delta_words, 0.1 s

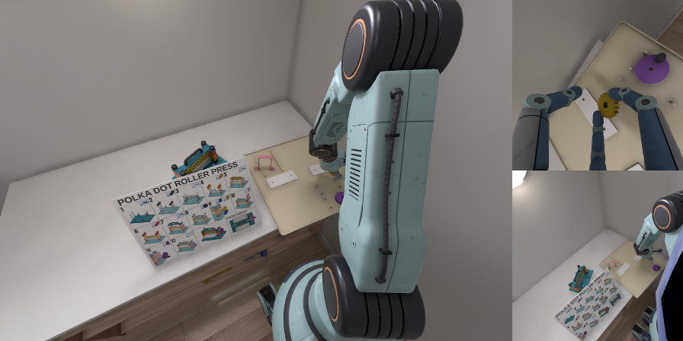R 329 643 470, 53 83 20, -70 56 -44, 44, tips 0 -35 147, 24 14 148, -23 14 148. Base. Head -26 54. Camera 732, 0 81 58, 100 0 0

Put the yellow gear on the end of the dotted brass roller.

R left 48 up 6 away 20 tipnear 4 ccw 2 tipleft 6 close 15t500500500i487499496m512498496 B500500500
